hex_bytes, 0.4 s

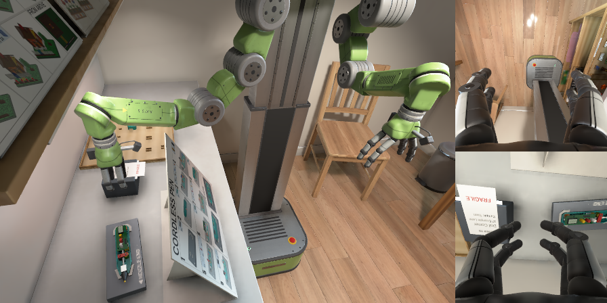R -315 595 564, 0 100 -1, 31 0 -95, 31, tips 19 -24 147, 18 23 146, -18 23 147, -18 -24 146. L 520 495 611, 0 100 0, -98 0 -22, 126, tips 18 74 147, 18 -74 147, -18 -74 147, -18 74 147. Base. Camera 734, 3 63 78, 100 -5 0

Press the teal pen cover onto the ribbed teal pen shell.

7FE810804800800800C0E8008008008008008008008008008008008008118018048007F8800000800800800800800800800800800800800800646800801
